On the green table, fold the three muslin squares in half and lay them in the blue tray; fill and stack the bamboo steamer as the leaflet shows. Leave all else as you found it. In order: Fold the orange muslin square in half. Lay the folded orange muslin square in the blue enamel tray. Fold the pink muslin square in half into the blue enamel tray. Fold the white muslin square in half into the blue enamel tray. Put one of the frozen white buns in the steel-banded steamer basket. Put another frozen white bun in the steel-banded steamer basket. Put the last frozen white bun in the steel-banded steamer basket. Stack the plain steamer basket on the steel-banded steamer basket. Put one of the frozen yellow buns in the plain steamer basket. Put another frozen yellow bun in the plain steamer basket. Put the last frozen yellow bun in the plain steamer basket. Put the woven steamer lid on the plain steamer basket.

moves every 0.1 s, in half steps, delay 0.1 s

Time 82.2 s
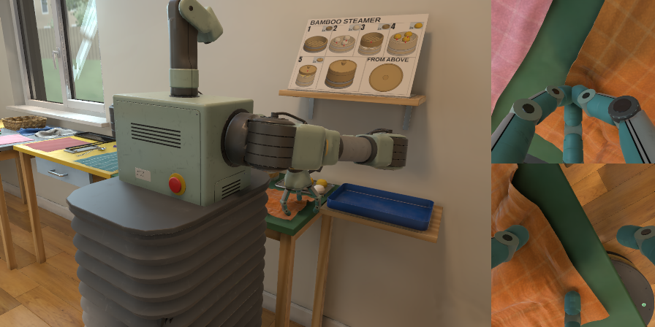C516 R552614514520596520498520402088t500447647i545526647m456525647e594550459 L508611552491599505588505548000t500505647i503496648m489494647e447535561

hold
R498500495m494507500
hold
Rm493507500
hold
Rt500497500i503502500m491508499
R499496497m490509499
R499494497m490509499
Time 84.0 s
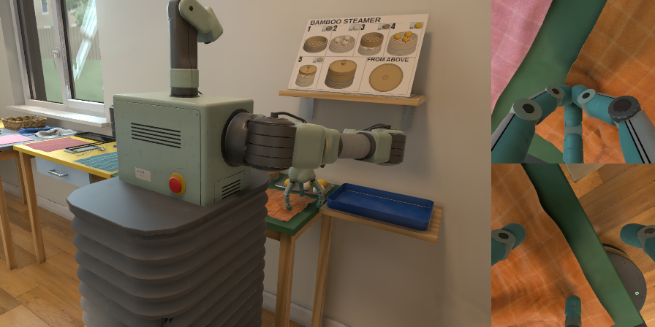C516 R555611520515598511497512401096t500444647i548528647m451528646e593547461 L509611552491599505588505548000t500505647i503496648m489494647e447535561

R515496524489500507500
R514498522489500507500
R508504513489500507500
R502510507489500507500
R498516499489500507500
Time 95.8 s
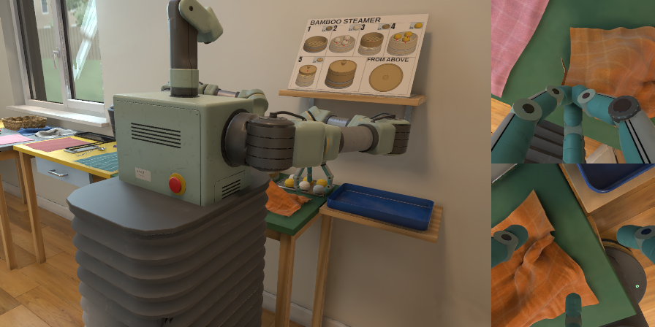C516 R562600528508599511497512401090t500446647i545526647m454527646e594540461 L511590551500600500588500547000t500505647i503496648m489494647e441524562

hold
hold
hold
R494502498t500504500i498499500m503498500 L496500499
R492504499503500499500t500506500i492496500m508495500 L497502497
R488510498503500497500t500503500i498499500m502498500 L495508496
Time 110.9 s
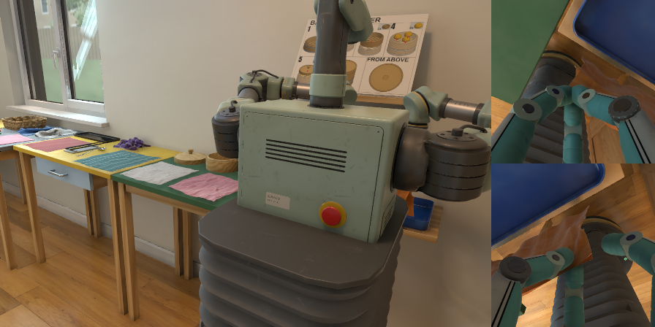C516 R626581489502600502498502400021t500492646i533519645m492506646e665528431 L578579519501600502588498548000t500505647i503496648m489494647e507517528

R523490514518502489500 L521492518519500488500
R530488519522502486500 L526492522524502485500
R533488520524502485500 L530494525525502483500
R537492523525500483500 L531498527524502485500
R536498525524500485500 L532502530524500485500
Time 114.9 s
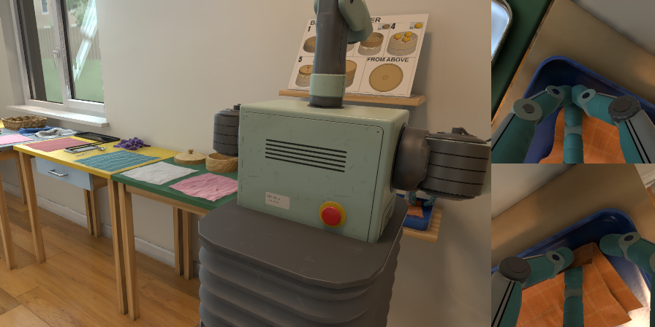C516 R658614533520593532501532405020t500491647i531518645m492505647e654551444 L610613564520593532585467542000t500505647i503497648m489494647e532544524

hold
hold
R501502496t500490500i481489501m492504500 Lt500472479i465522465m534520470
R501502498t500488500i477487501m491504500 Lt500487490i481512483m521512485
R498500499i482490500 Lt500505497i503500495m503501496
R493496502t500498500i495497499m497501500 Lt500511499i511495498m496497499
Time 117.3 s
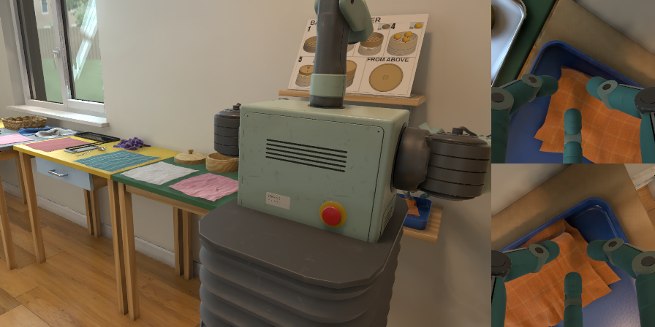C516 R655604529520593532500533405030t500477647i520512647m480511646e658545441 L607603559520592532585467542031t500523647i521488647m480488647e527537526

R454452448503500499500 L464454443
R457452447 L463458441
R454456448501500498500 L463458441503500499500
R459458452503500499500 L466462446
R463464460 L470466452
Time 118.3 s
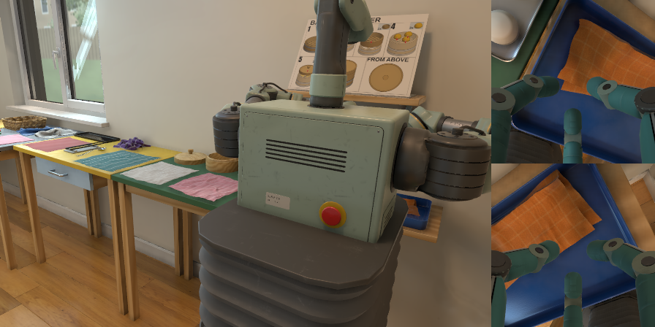C516 R642590514521591535501535406030t500477647i520512647m480511646e665536432 L597590542521592534584465541030t500523647i520488647m480488647e515526529

hold
R498496499501500498500
hold
hold
hold
hold
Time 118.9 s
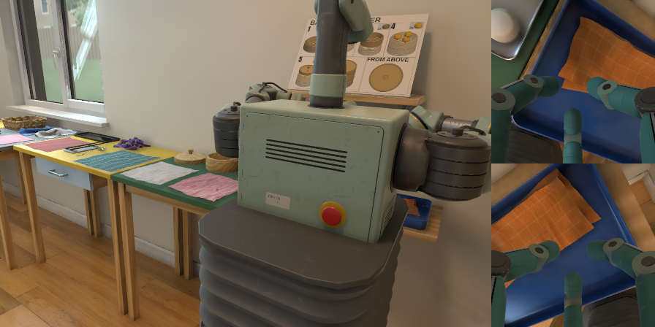C516 R642590514522591535501535406030t500477647i520512647m480511646e665536432 L596590541521592534584465541030t500523647i520488647m480488647e514526529

R499498497 B500504500
B499510500
B499519500
B498527500
B498534500
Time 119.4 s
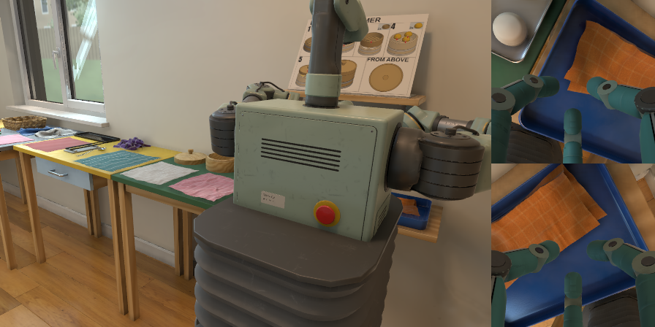C516 R638590515521591535501536407030t500477647i520512647m480511646e662536434 L593590543521592534584465541030t500523647i520488647m480488647e511526531

B497541501
B497548501
B496554501
B496559500
B495564501
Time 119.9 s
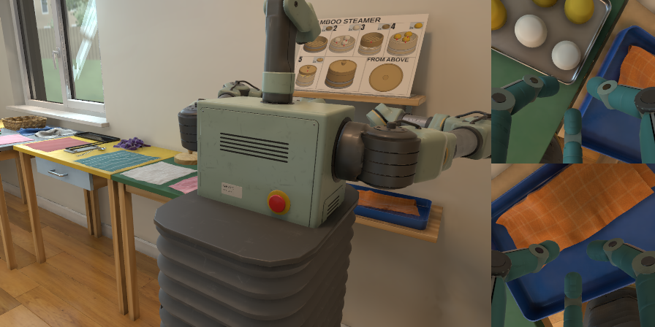C516 R616590527522591535501535406030t500477647i520512647m480511646e642536445 L571590555521592534584465541030t500523647i520488647m480488647e492526541

B495568501
B495571501
B495574500
B494576501
B494576501
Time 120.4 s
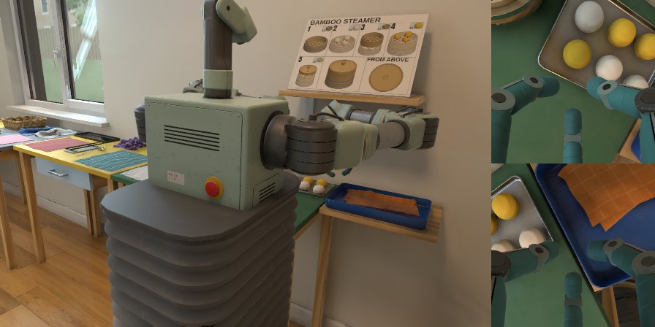C516 R584590544522591535501535406030t500477647i520512647m480511646e611536461 L539590572521592534584465541030t500523647i520488647m480488647e460526557

B494576501
B495575501
B495574501
B495571501
B495567500
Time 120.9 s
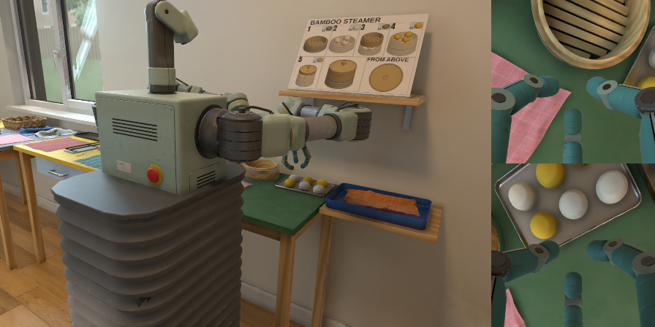C516 R549590562522591535502535406030t500477647i520512647m480511646e577536480 L504590590521592534584465542030t500523647i520488647m480488647e426526575

B496563500
B496558501
B496553501
B497546501
B497540500
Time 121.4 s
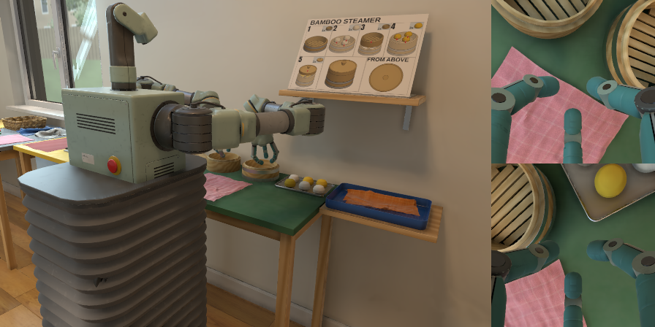C516 R522590577522591535502535406030t500477647i520512647m480511646e548536495 L477590604521592534584465542030t500523647i520488647m480488647e397526589

B498533500
B498526500
B499517500
B499509500
hold
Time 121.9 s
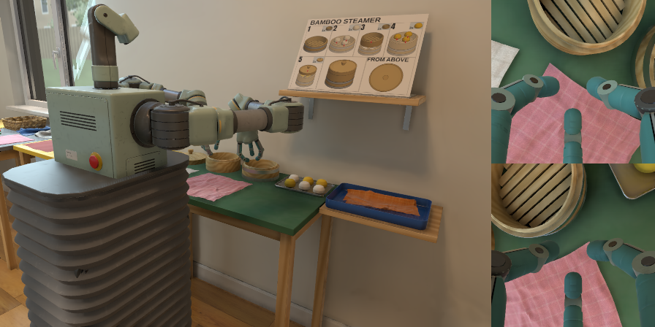C516 R509590583522591535502535406030t500477647i520512647m480511646e534536502 L464590611521592534584465542030t500523647i520488647m480488647e383526597

hold
hold
hold
hold
R495498496t500496500i504502500m496502500 L494498498t500504500i503498500m497498500
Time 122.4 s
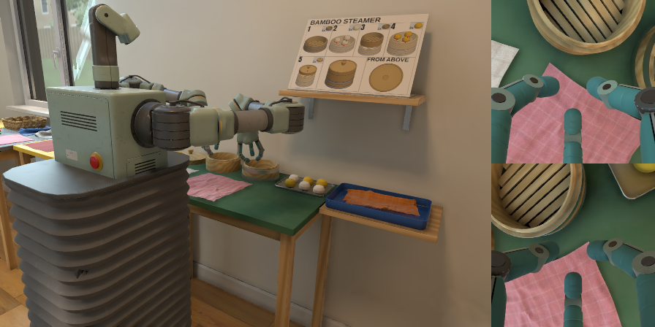C516 R510590583521591535502535406030t500477647i520512647m480511646e534536502 L465590610521592534584465542030t500523647i520488647m480488647e382526597

R496500494497500501500t500487500i511506500m489506500 L495500496497500501500t500512500i510494500m489494500
R493504489t500480500i518510500m482510500 L492502493497500503500t500519500i517490500m483490500
R492508487495502502500t500477500i520512500m479512500 L491502490496500505500t500523500i521488500m479488500
R488510485492502504500 L487504489494502504500
R485512482490502505500 L483506488494502506500i509495499
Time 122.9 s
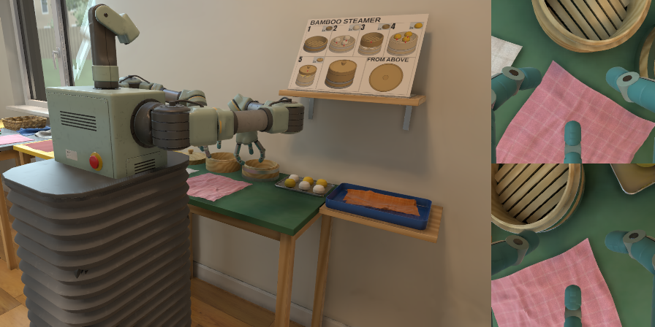C516 R509591582521592533501534406074t500454647i539522647m461522647e534536502 L463590610520592533584467542074t500546647i539478647m462478647e382526597

R482516479490502505500 L479508487491502508500
R479518474487502506500 L476510483490502509500
R476522471487502506500 L474512483490502511500
R475524468485502507500 L471514480488502511500
R472526465484502509500 L469516479485502512500
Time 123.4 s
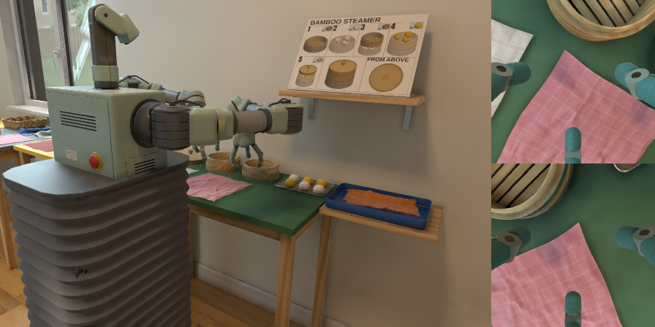C516 R505595577518595526499526404085t500449647i544525647m456525646e533537503 L459593607515595527587474543086t500551647i544475646m456474647e381526597

R471530462482504509500 L465518478485502514500
R469530460482504511500 L463518477484502516500
R469532460480504510500 L462518476484502516500
R468530457480504510500 L462518474484502516500
R467532459480504510500 L462518474484502516500
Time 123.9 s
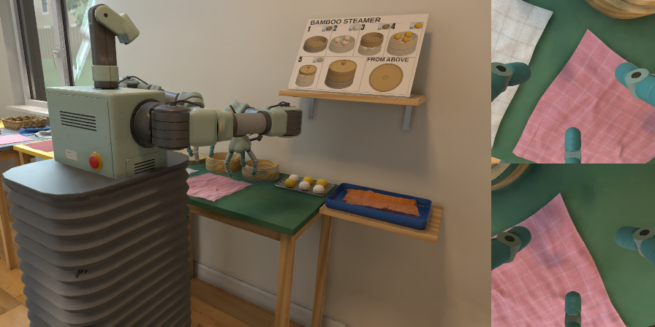C516 R500601570512598514495514401085t500449647i544525647m456525646e533539504 L453597603506598517589487544086t500551647i544475646m456474647e380527598

R467532459480502510500 L462520474485502514500
R469532460482502511500 L464520475485502514500
R471532461482502509500 L464522475485502514500
R474532466485504507500 L468524476485502512500
R480534472487502506500 L474528478489500509500
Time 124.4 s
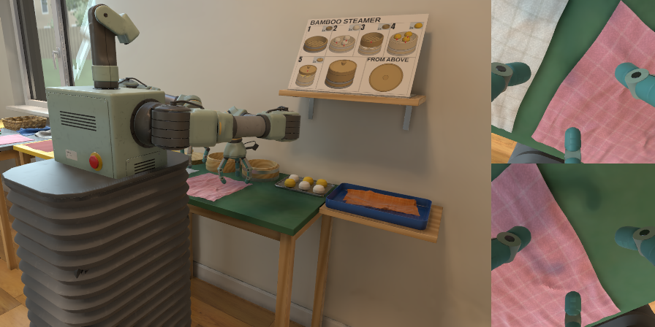C516 R494608562506600501493501400085t500449647i544525647m456525646e532543505 L446601598497600507590500543086t500551647i544475646m456474647e378528598

R484534480490502505500 L479530482493500508500
R490534486 L484528484496500505500
R494532492 L489526488
R498526495 L493522489
R499522497 L494520492
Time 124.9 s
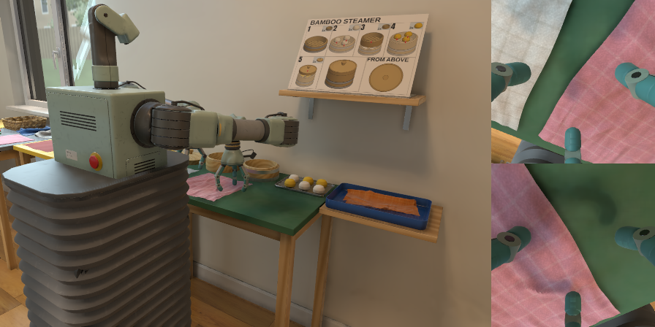C516 R492614559503600495492496400085t500449647i544525647m456525646e531547505 L442607595493600502590505543086t500551647i544475646m456474647e378531598

R499516497 L496514494
R499512497 L498510495
L498506495
R499504497
L499500497
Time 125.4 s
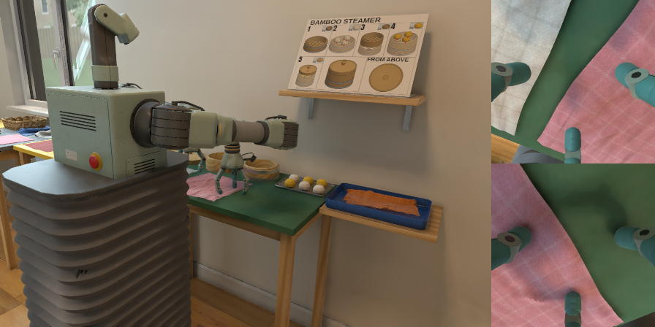C516 R492617559503600496492496400085t500449646i544525647m456525646e531550505 L442610594493600502590505543086t500551647i544475646m456474647e378533599

hold
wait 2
Rt500511500i491494500m508495500
Rt500520500i486492500m513492500
Rt500520500i486492500m513492501
Rt500520499m513493500
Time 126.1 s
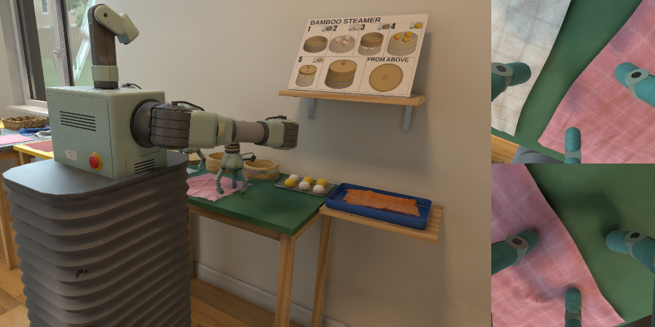C516 R492617559503600497492497400066t500460647i534520647m463521647e531550505 L442610594493600502590505543086t500551647i544475646m456474647e378534599

Rt500520498m510494500
Rt500513498
Rt500499500
Rt500493501m508497499
Rt500493501
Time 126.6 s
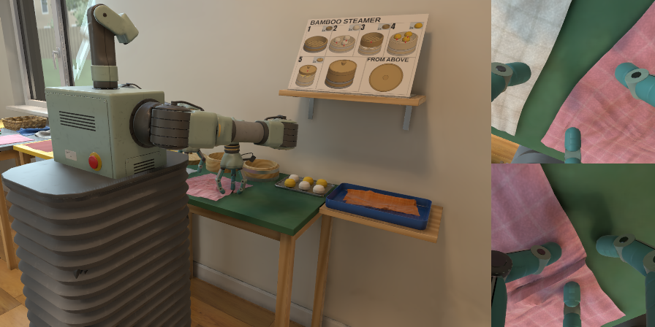C516 R491617559502600495492496400045t500477646i528516647m467517648e531550505 L441610594493600502590505543086t500551647i544475646m456474647e378534599

hold
Rt500498500
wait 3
Rt500505500m505499499
Rt500512502m509497503
Rt500513501m509496502
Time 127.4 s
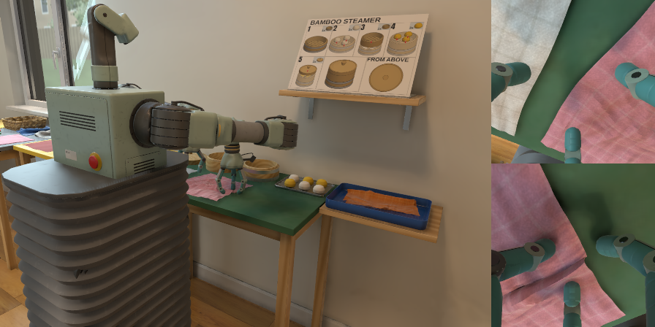C516 R491617559502600495492495400047t500474647i528516647m468517647e531550505 L442610594493600502590505543086t500551647i544475646m456474647e378534599

Rt500515499m510495501
Rt500514497m513494499
Rm514493498
Rm514493498
Rm515493497
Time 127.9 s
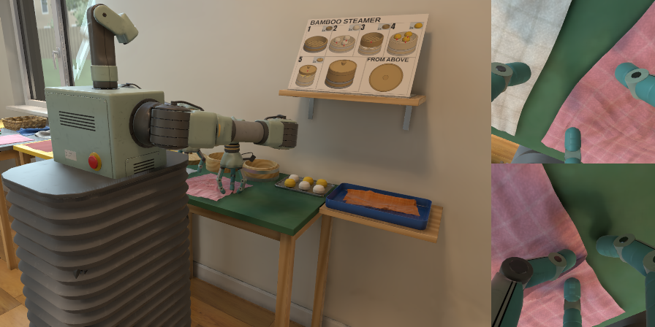C516 R491616559502600495492495400031t500495645i528516647m470516650e531550505 L441610594493600502590505543086t500551647i544475646m456474647e378534599

Rm515492497
hold
Rm515492497
Rm515492497
Rm515492497
Rm516492496
hold
R509508499m516492496
R509506499m516492496
Rm515492496
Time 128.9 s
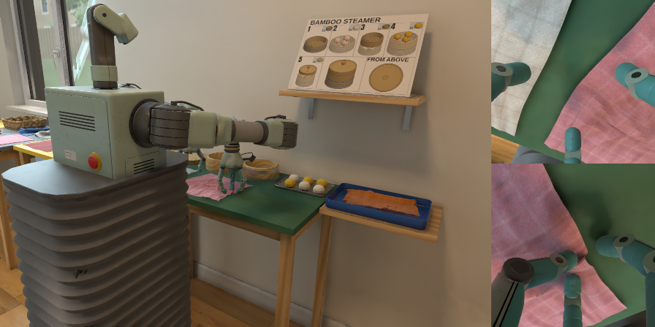C516 R490616559502600495492495400027t500496645i528516647m476513650e531550505 L441610594493600502590505543086t500551647i544475646m456474647e378534599

R506504500m515492495
R504502499m515492495
Rm511494496
hold
hold
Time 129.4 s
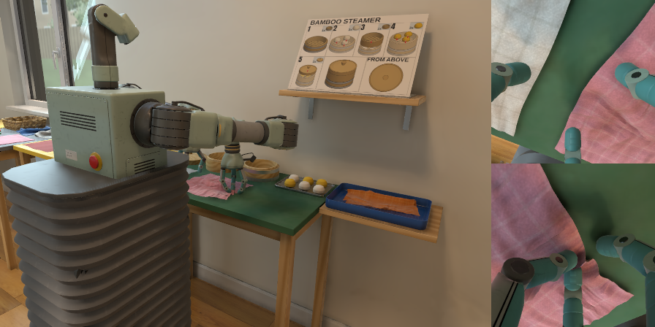C516 R491617559503600495492495400017t500495645i528516647m489506648e531550505 L442610594493600502590505543086t500551647i544475646m456474647e378534599

R501494498
R500490500
R497482501
R493476502
R488472504
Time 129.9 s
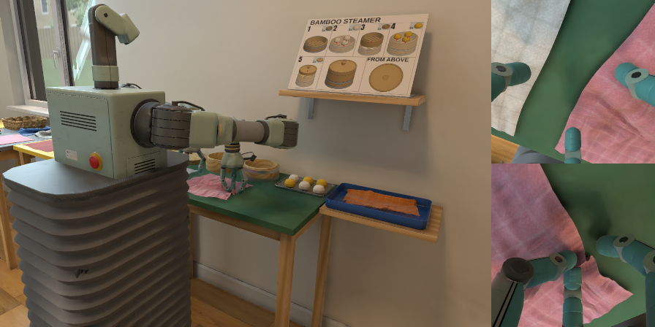C516 R492616559503600495492496400017t500495645i528516647m489506648e531549505 L442610594493600502590505543086t500551647i544475646m456474647e378534599

R485474507
R482478511
R481480512
R483484511
R486486510
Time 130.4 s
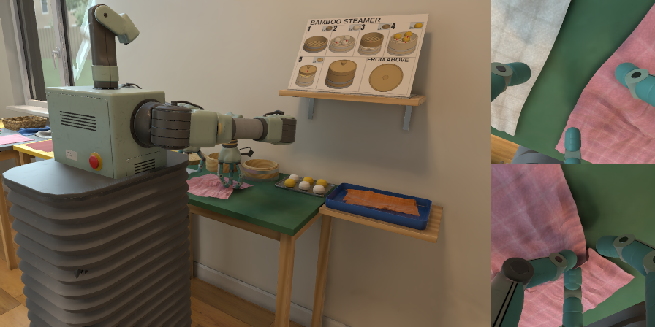C516 R489612561503600495492496400017t500495645i528516647m489506648e529546507 L442610594493600502590505543086t500551647i544475646m456474647e378533599

hold
hold
hold
hold
hold
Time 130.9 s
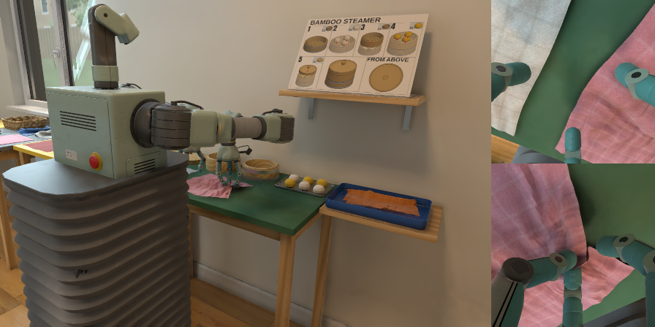C516 R487611562503600495492496400017t500495645i528516647m489506648e528545509 L442610594493600502590505543086t500551647i544475646m456474647e378533599

L501500496
L502502494500498500500
L504506493
R499498497 L507508492499496497500
L510512489499494497500
L513514487499494497500
L513518487498494499500
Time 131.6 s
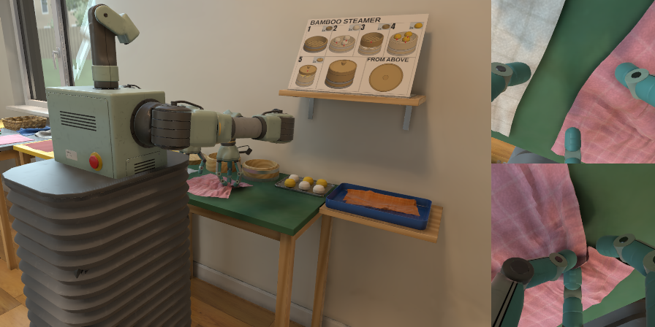C516 R487611562503600495492496400017t500495645i528516647m489506648e528545509 L443611593494600502590505544086t500551647i544475646m456474647e378535598

L510522489498494499500
L505522491
L501520496
L501514498
L499510497
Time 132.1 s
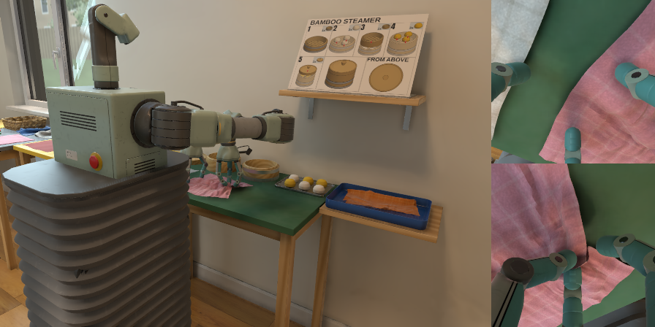C516 R487611562503600495492496400017t500495645i528516647m489506648e528546509 L445616591494600500588505547086t500551647i544475646m456474647e380538598

L499506497
hold
hold
Lt500489500i491505500m508505500
Lt500479500i486508500m514508500
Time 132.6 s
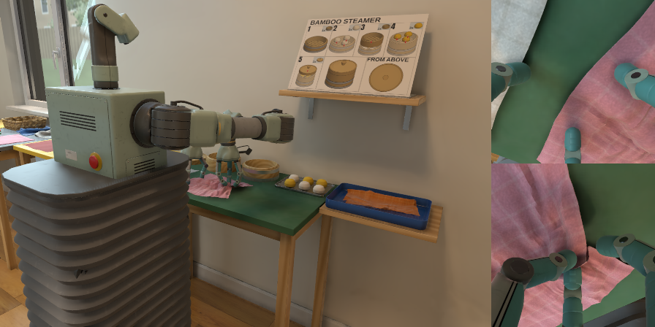C516 R487611562503600495492496400017t500495645i528516647m489506648e528545509 L445617591495600501588504548085t500550647i544475646m456474647e380539598

L497502497499500502500t500479500i486508500m514508500
Li490505500m513508499
Li495503500
Lm505503500
hold
